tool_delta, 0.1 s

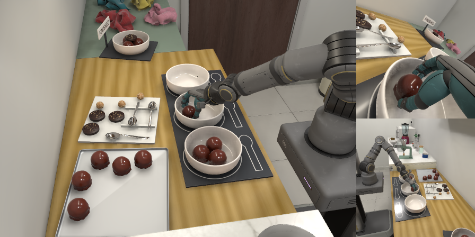R 39 661 830, -29 96 4, -45 -17 88, 53, tips 13 6 105, 18 72 105, 3 72 105. Base. Camera 697, 0 64 77, 100 0 0

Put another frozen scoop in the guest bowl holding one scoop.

R507503479500500500501t500500500i500500500m500500500 B500500500
